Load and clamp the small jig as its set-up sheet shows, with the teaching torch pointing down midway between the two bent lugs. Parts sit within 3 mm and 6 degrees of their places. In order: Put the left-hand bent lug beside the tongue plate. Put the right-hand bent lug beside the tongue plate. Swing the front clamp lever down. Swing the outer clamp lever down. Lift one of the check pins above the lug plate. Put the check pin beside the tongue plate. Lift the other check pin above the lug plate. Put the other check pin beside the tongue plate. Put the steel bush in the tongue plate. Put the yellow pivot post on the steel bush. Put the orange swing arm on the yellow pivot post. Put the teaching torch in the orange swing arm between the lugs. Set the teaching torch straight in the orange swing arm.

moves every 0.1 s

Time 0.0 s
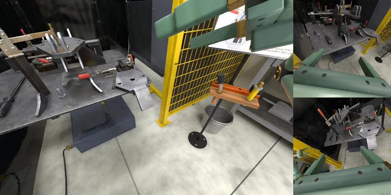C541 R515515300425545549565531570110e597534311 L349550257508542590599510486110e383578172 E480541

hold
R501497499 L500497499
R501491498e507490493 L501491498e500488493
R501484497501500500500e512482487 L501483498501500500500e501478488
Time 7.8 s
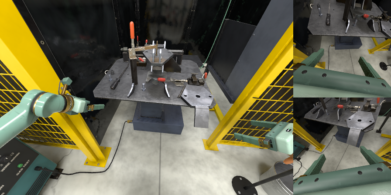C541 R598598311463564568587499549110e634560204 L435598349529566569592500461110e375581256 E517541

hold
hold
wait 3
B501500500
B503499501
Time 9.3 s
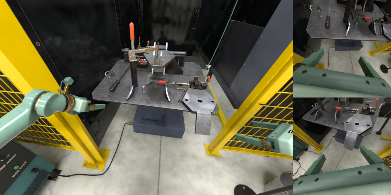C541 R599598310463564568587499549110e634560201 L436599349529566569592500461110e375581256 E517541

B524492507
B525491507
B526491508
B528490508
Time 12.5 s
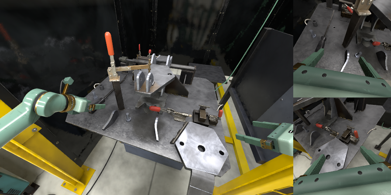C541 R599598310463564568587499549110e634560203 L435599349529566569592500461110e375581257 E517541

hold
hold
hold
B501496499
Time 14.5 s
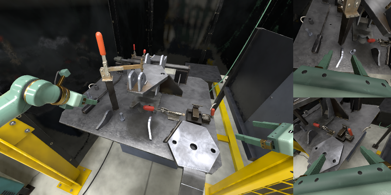C541 R599598310463564568587499549110e634560203 L433591345526576560592500460044e372572261 E517541

L498491495490499504500
L503507500492498503500
L507523505494496502500
L510535509496495502500e504491519
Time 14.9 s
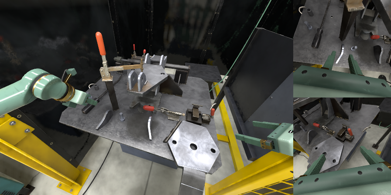C541 R599598310463564568587499549110e634560203 L435597346520583552593500465040e370560269 E517541

L512543512498494501500e511517517
L514544513499494500500e518538514
L513535510500496500500
L510523506500497500500
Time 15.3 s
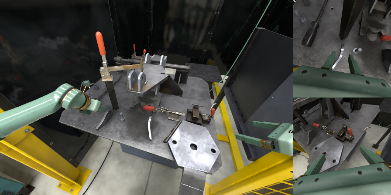C541 R599598310463564568587499549110e634560203 L440613351515584551596500472040e377571275 E517541

L505512503
L502506501
hold
L501501500
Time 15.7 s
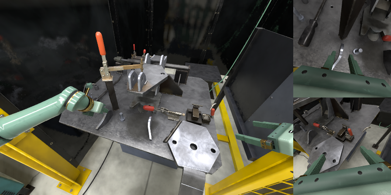C541 R599598310463564568587499549110e634560203 L441616352515584552596500473040e379574276 E517541

hold
hold
hold
L500511503500502500500
L500522507500504500500
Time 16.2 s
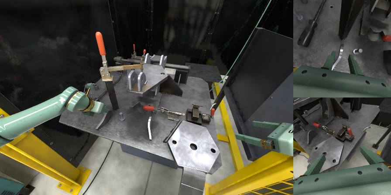C541 R599598310463564568587499549110e634560203 L441618353515584551596500472040e379576276 E517541

L501525509
L503522511500501500500
L504520511
L504517510
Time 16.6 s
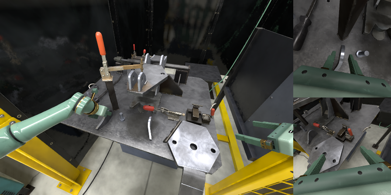C541 R599598310463564568587499549110e634560203 L442628357517585550595500469040e384582276 E517541

L502509506
L500502501
hold
L500499499500500500460
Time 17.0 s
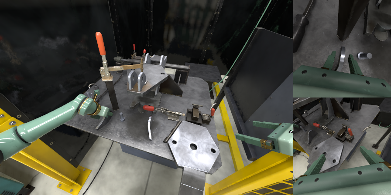C541 R599598310463564568587499549110e634560203 L442631359516585551595500469040e385584277 E517541

hold
L500500500
hold
hold
hold
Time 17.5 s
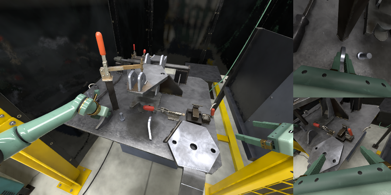C541 R599598310463564568587499549110e634560203 L442630359516585551595500469012e385584277 E517541

L498488500
L497476499501501500500
L497465498501501499500
L500461494500502499500
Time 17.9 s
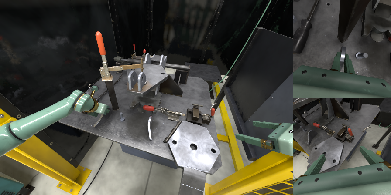C541 R599598310463564568587499549110e634560203 L441622358517584551595499468012e383579277 E517541

L509464488498504498500
L519468480496506497500
L530471470494508496500
L541474462492510494500
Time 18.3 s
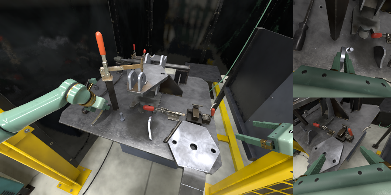C541 R599598310463564568587499549110e634560203 L449609350525586544592493461012e381573280 E517541

L549479462494508494500
L555484465496506495500
L558490471499503497500
L559493477502500498500e537511532
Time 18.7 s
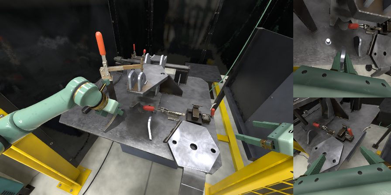C541 R599598310463564568587499549110e634560203 L472603335534587536587485454012e390579289 E517541

L553496483503498498500e534496534
L544498487503497499500e527475537
L541499489503496499500e527456542
L541499492504496500500e535444543
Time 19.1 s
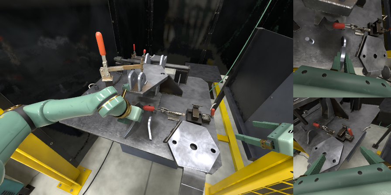C541 R599598310463564568587499549110e634560203 L493603329534584542589486457012e404570305 E517541

L541500493504496501500e547444539
L543500495504495501500e558449532
L551502497503495502500e571462524
L557502499503495502500e577475514
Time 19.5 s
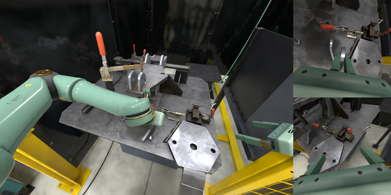C541 R599598310463564568587499549110e634560203 L514605328528582549592490463012e429550320 E517541

L561502502502496503500e577477505
L561503505501497503500e575474496
L561504510500498503500e573475487
L558504513500498504500e565490482
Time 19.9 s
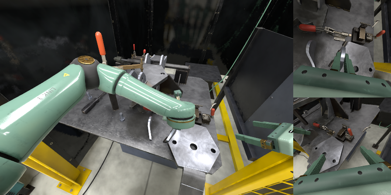C541 R599598310463564568587499548110e634560203 L540609331521583552595496468012e462540319 E517541

L550505514499499503500e552505482
L540508512499499502500
L528512513
L519515513499500500500
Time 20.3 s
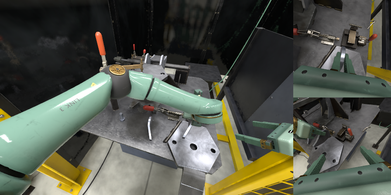C541 R599598310463564568587499549110e634560203 L558613337516584552596500470012e480545311 E517541

L511516512
L505514510
L501508506
L499502502500500500500
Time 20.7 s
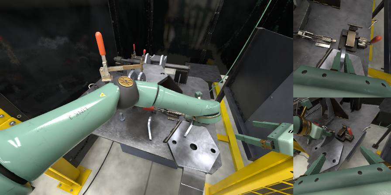C542 R599598310463564568587499549110e634560203 L561620341516584552595500470012e484551309 E517541

L499499500
hold
L500499499
hold
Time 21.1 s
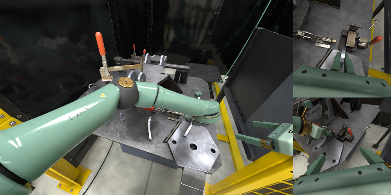C541 R599598310463564568587499549110e634560203 L561620342516584552596500470012e484551309 E517541

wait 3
L499497499
hold
L499497499
hold
hold
L501502504
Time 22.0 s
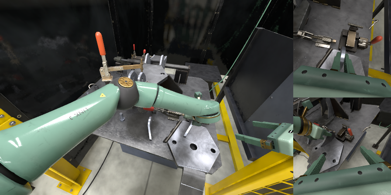C541 R599598310463564568587499549110e634560203 L561621342516584552595500470012e484551309 E517541

L503506509
L505507511499499500500
L506504512
L505502513
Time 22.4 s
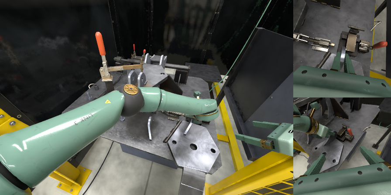C541 R599598310463564568587499549110e634560203 L564624348516585551596499471012e487555306 E517541

L505499514
L504498513
L505497511
L504497510
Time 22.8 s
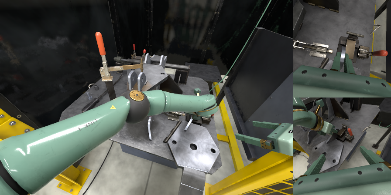C541 R599598310463564568587499549110e634560203 L566625354516585551596499471012e491558302 E517541

L503498508
L502499506
L502500504
hold
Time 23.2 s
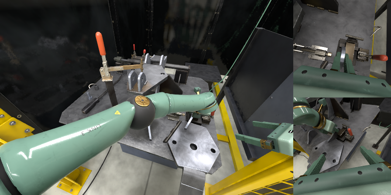C541 R599598310463564568587499549110e634560203 L567625356516585551596500471012e495559299 E517541

L500499501
hold
hold
L500498499500500500500
hold
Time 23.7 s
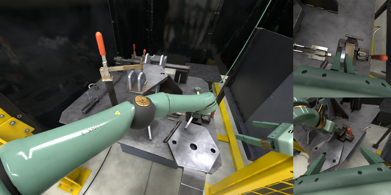C541 R599598310463564568587499549110e634560203 L567625356516585550596499471012e495559299 E517541

hold
hold
L500499500500500500516
hold
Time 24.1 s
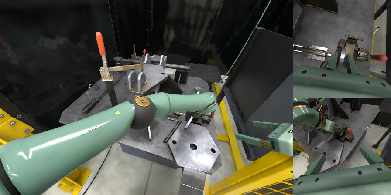C541 R599598310463564568587499549110e634560203 L567625356516585551596500471028e495559299 E517541

hold
hold
L499497498
L498487494501500500500
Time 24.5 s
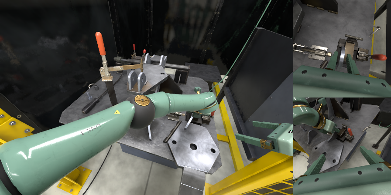C541 R599598310463564568587499549110e634560203 L567624356516585551596500471028e495559299 E517541

L495477490
L493469486
R495500499499500500487 L488466484500501500500
R484502499498501501500 L479468484500502500500
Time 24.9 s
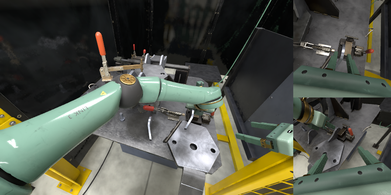C541 R597598310463564567588500548097e634561203 L563610350517584552595500470028e486548308 E517541

R470504500496503501475 L469474485500504499522
R454506500493504502500 L458480487501505499500
R443507500492505502473 L449484489501506500524
R439509501492507502500 L444489491501508500500
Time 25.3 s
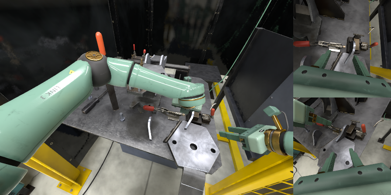C541 R577602310465569563591507542045e632568211 L544602344522582552592499462070e466537318 E517541

R439509503492508502495 L441493492501508500518
R440509508493509501500 L439496493501507500500
R446508510495510499500 L445497494502507499500
R459506509497508498500e478508544 L458498496501505500500
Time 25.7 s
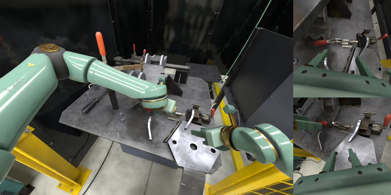C541 R553606314473575561595512528040e621581232 L520600341529580552588499452088e438534321 E517541

R470504508499506498500e494475542 L468499497501503500500
R475505507499506499500e501446548 L473499498501503500500
R476505508498507499500e495432552 L472500499501503500503
R476505510498508498500e479427555 L469501499501502500500
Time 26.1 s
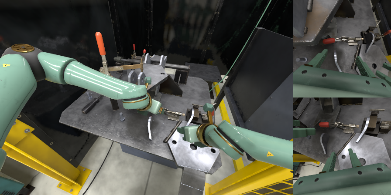C541 R540608318480576562598511518040e618563253 L507600341532579552586500448091e423533318 E517541

R474506511499509497500e464436553 L466500499501502499500
R473506512499509497500e456460544 L465501499501503499500
R466507515498511497500e447483540 L459501500502503499500
R456509520498514496500e432493540 L449503501503503499500
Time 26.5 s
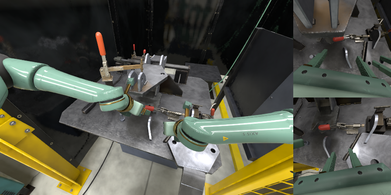C541 R526612324494578562600507502040e599545274 L490601341535577553583500445091e405535312 E517541

R449510523499516496500e419488536 L441504502503503498500
R450509522500516496500e416486526 L440505503503503498500
R458506517500513496500e431495514 L443506503503503498500
R471503511499509498500e455503505 L447505503502503498500
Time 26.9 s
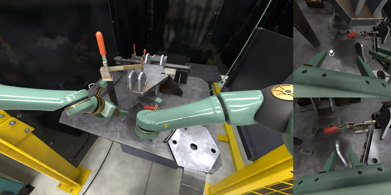C541 R507616333512579560598500480040e566541285 L465603342541573555580500441091e381540290 E517541

R483502506499505499500 L455504502502502499500
R492501502500502500500 L468503501502501499500
L482501501
R500500500 L492500501
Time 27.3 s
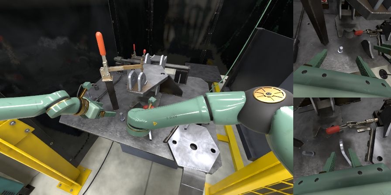C541 R503617334514579559597500477040e559542286 L452604343542572555579500439091e371545275 E517541

R500500500 L497500500
L498500500
hold
hold
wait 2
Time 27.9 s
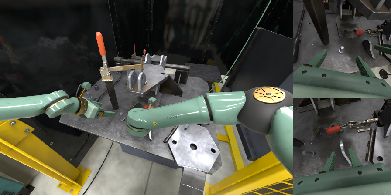C541 R503617334514579559597500477040e558542286 L452604343542572555580500439091e371545274 E517541

R501506506500501500500
R502513512
R502516514500501500500
R503516514
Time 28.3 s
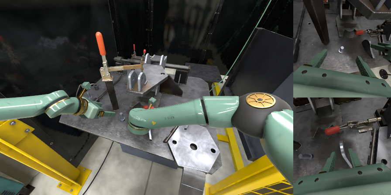C541 R504622339515580559597500476040e557547286 L452604343542572555580500439091e371545274 E517541

R503515513
R503515512
R502514510
R502511509
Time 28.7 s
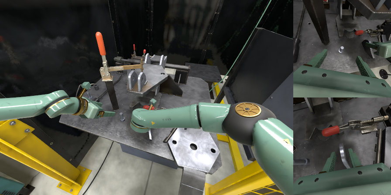C541 R505629344515580559597500475040e555553285 L452604343542572555580500439091e371545274 E517541

R501506505
hold
hold
R501499499500500500460
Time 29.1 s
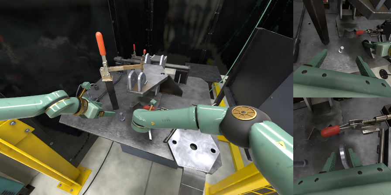C541 R505631345515579559597500475040e555555285 L452604343542572555580500439091e371545274 E517541

hold
hold
hold
hold
hold
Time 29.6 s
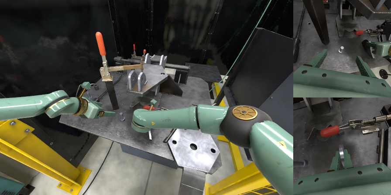C541 R506631345515579559597500475012e555555285 L452604343542572555580500439091e371545274 E517541

R500489498
R501478497
R505470496
R510468494501501499500
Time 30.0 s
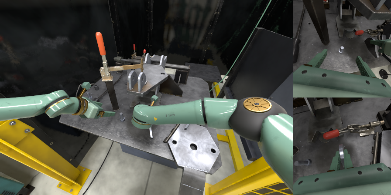C541 R507622344515580559597500476012e558549285 L452604343542572555579500439091e371545274 E517541

R519471494
R530475494500501500500
R542479493499501500500
R551482492499502499500
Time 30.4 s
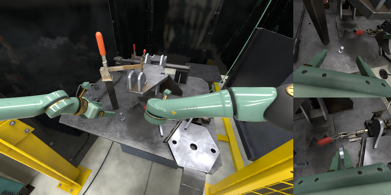C542 R521612341516580558597499475012e571540285 L452604343542572555579500439091e371545274 E517541

R557484491
R559487490
R559491488500501500500e549488478
R558494487e546490475
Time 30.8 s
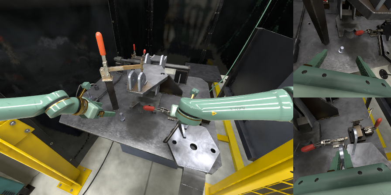C541 R546609336517579558596499473012e593534277 L452604343542572555579500439091e370545274 E517541

R557498487500501500500e544495472
R556502486e541499470
R547505489500501500500
R537509494
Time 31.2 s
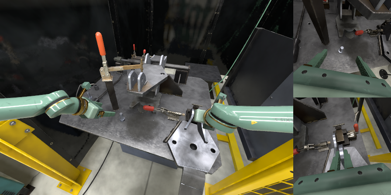C541 R569611332517579558596500472012e610534265 L452604343542572555579500439091e370545274 E517541

R525514501
R516518506
R508517509
R503513508
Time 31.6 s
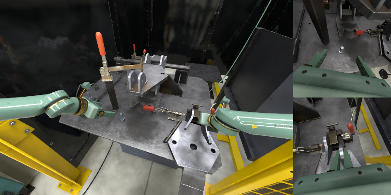C542 R575619335518579558596499472012e614539262 L452604343542572555580500439091e370545274 E517541

R500507504
R499502501
hold
R500498500
